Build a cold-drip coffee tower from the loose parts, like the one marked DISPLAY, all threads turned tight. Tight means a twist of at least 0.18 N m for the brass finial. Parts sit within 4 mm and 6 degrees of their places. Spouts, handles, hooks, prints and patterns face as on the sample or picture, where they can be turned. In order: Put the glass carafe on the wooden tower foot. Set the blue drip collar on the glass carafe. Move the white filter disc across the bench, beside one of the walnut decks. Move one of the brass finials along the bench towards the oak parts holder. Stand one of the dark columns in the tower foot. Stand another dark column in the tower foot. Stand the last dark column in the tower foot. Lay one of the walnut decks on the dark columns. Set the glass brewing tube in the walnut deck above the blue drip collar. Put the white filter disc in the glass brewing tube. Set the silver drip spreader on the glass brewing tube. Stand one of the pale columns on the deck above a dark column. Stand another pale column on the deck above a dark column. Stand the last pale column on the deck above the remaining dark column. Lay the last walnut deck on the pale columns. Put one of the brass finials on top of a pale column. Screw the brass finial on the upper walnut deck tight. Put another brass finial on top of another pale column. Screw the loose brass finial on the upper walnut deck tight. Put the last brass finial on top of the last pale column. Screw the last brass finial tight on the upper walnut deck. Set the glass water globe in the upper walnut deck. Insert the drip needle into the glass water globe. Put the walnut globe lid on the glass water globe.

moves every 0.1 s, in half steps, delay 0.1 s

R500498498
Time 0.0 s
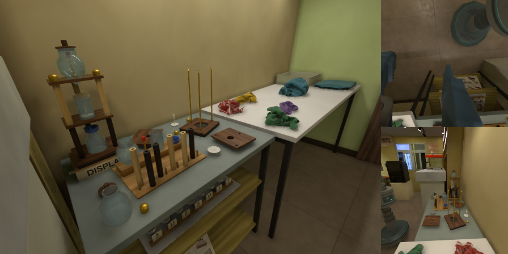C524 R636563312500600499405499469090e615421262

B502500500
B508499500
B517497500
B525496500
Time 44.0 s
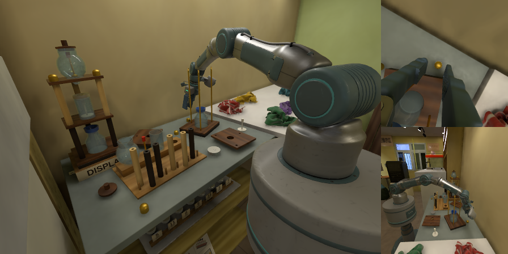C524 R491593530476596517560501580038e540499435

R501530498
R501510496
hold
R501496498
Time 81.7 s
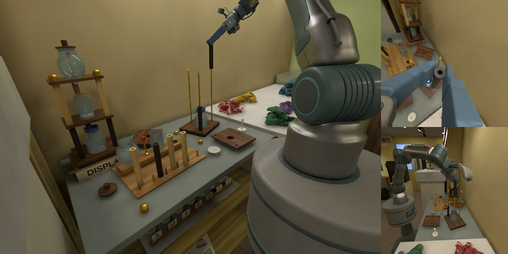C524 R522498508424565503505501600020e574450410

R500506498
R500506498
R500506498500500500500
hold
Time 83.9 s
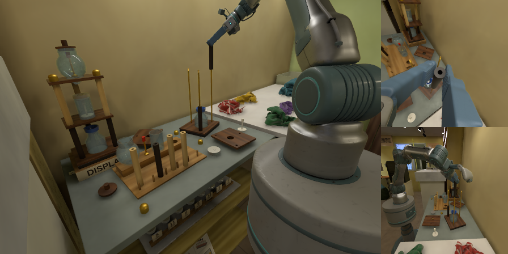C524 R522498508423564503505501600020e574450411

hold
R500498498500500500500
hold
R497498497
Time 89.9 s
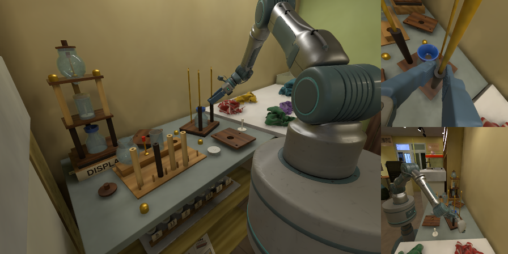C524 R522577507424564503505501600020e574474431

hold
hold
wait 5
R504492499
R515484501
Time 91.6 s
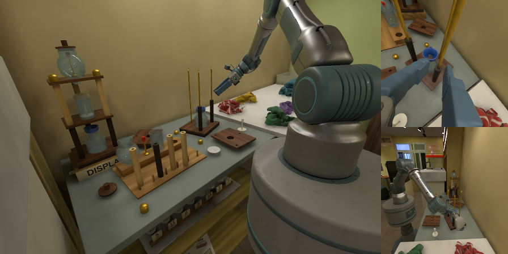C524 R531561508424564503505501600034e579466426

R499382496
R497384497
R497398497
R497416497
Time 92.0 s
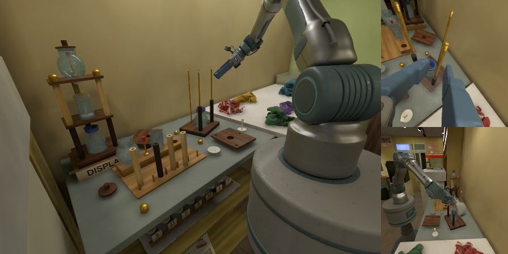C524 R531537508424565503505501600034e578457418

R497440488504496501500
R494460475508492500500
R480472445510484498500
R467480417510478498500
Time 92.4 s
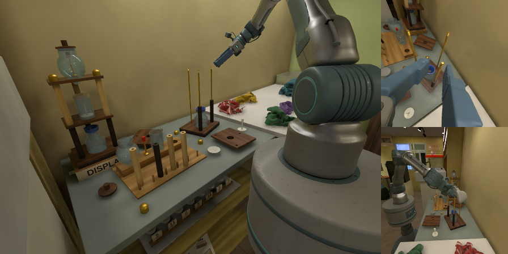C524 R531523506424565503502498600034e578452412

R449490395510472498500
R440502381507468496500
R431512377503466497500
R427518380502466500500
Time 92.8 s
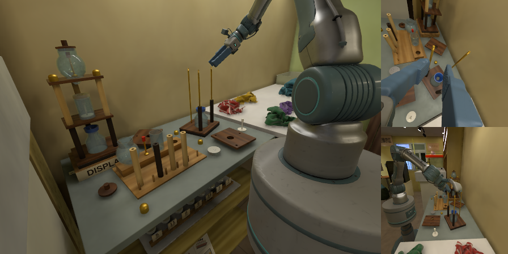C524 R521521485425566493483491598034e574443401

R424522385502468501500
R423526387502470501500
R421532388502470501500
R421536390500472502500
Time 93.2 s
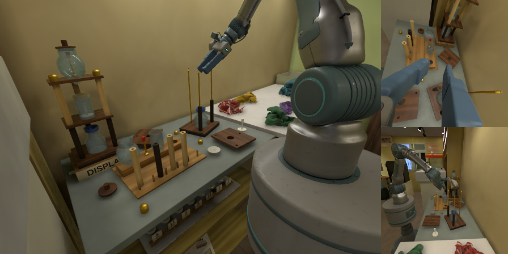C524 R508525464428567480464489593034e567438392

R424542391497474503500
R426544393495476503500
R430548392492480502500
R432552391490482502500
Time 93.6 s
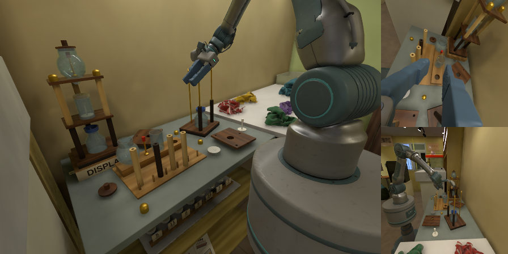C524 R491534441432565466447488584034e560437388

R434554391488482503500
R436556392488484503500
R438558392488486501500
R440560391488486501500
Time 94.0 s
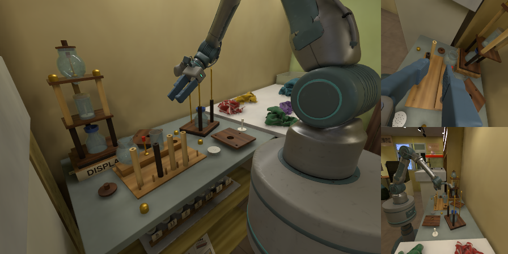C524 R475546415438561451435493575034e550439388

R442560397490486500500
R448560406492488500500
R461556423494492499500
R472548443494496501500
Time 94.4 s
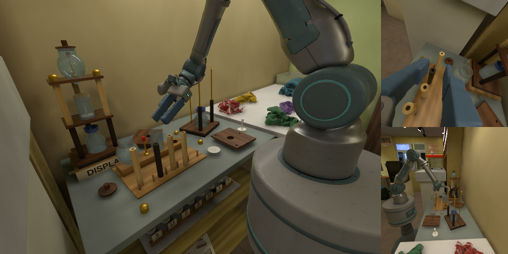C524 R463559393443558441427499569034e537445389

R484536467496498501500
R492524483
hold
R501500498
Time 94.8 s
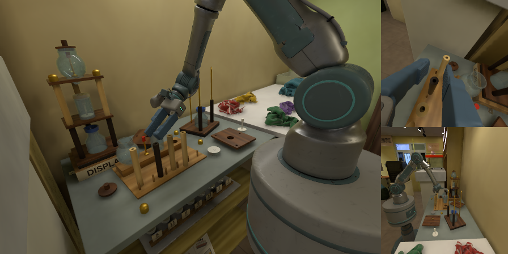C524 R458568385445556438426501567034e529450391

hold
hold
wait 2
R504498499
R504498501
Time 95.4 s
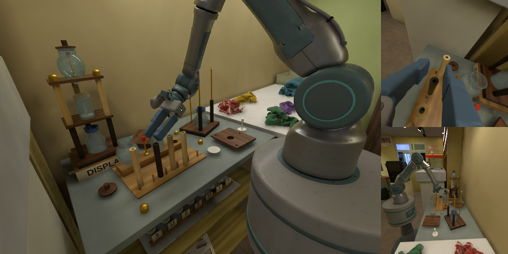C524 R458568385445556438426501567034e529450391

hold
R504498499
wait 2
R504514499500498500500
R504532499
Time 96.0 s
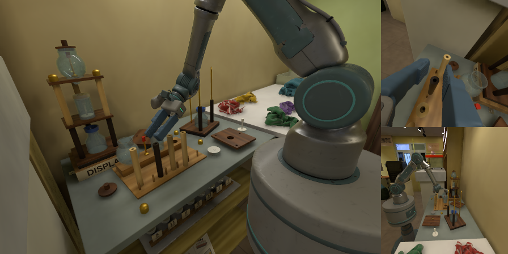C524 R459568385445556438426501567034e529450391

R504544499
R504544499
R504534499
R502520500500500500497
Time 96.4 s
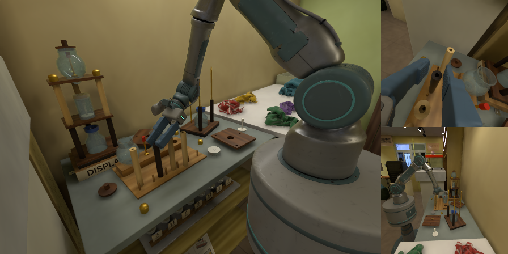C524 R459577385445556438425501566034e525456396

R505508497
R507502494
hold
hold
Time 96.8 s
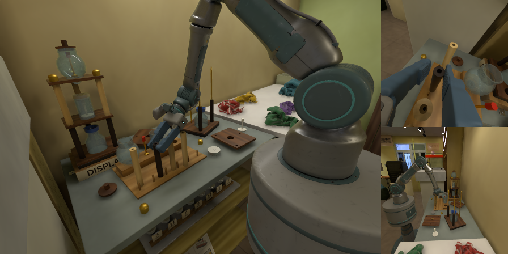C524 R459580385445556437425501566031e524458397

R502496500500500500480
hold
hold
hold
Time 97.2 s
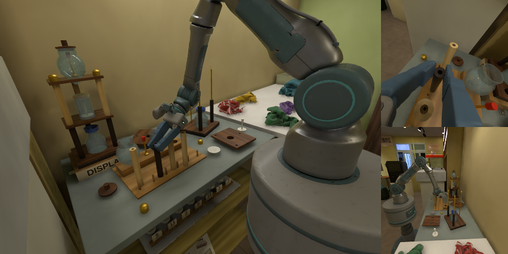C524 R459580385445556437425501566020e524458397

hold
hold
R503478497
R504460499500502500500
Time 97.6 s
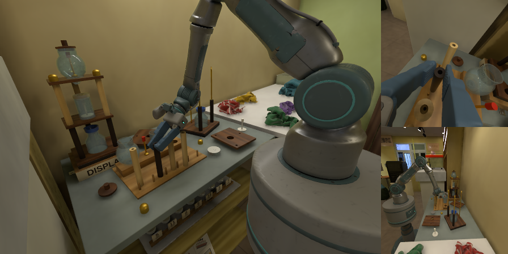C524 R459580385445556437425501566020e524458397

R503448503502510500500
R499446515500522498500
R500436541499544496500
R501428572501564494500
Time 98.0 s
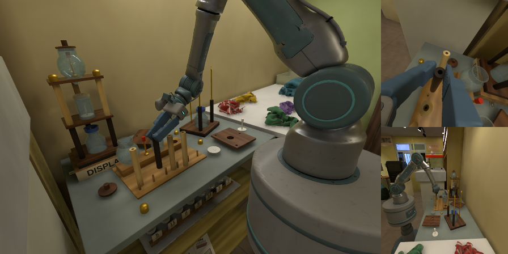C524 R459569387439557445434502575020e530450392

R505420596502576493500
R506420610502578493500
R511422619502578493500
R516424622502576493500
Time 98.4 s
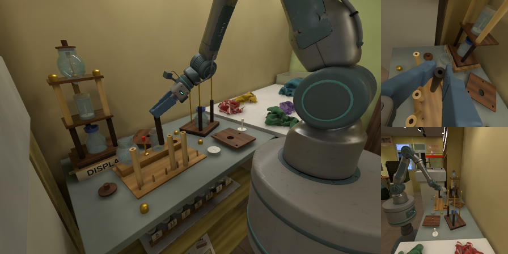C524 R460555405423560479476503597020e545437379

R522424622501574496500
R526424621501574496500
R529424618501574494500
R533422616502572493500
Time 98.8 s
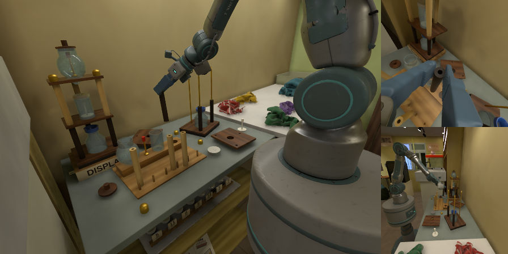C524 R463540431426563522531503595020e556431368

R537422617504572493500
R541422616504574493500
R547420614507578496500
R550416611512580497500
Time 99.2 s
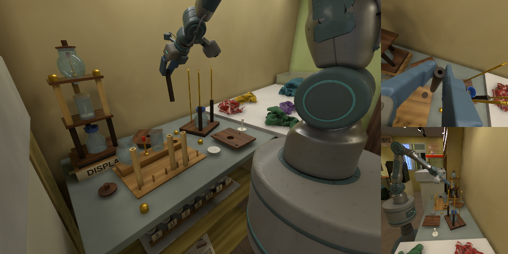C524 R472523459455566560579498561020e558429363

R552414611514582497500
R554420604512584497500
R556424595512582499500
R555428583510580500500
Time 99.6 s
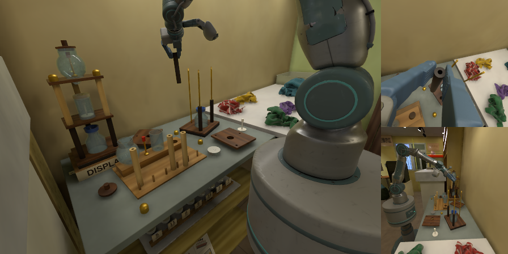C524 R483507482500562579600494504020e550432368

R553434572508574500500
R550442562508568498500
R545450551508562498500
R541460541508558500500
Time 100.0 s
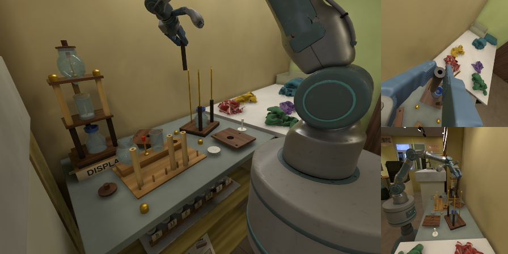C524 R494494496541558570588495453020e537442383

R534470531509552502500
R526478522506544501500
R517486510504532501500
R509494504504520501500
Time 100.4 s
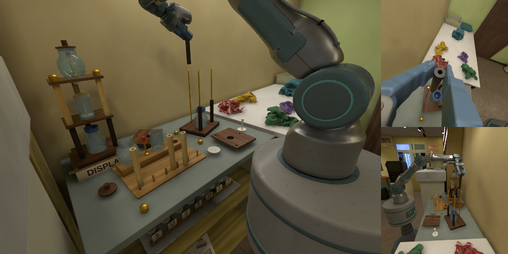C524 R500488502561556556568498427020e526456397

R506496499504510499500
hold
hold
hold
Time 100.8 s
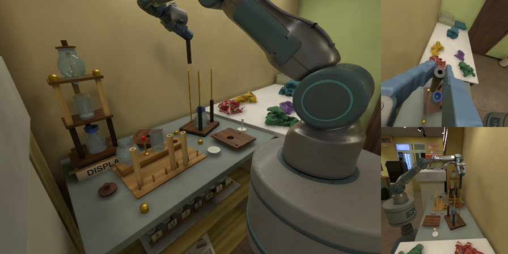C524 R500488503566555550561499421020e523462401

hold
R499506506
R495512512499500502500
R493514514
R496512509
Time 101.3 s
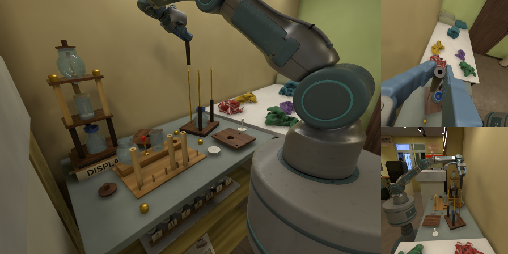C524 R499490505566556550561499421020e522464403

R501510504
R502508500
hold
R503500497
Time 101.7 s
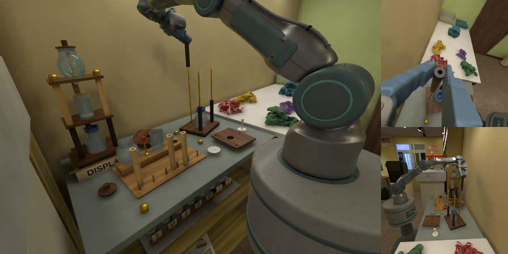C524 R498492506566556550561499421020e521467404

hold
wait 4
R505498497
hold
hold
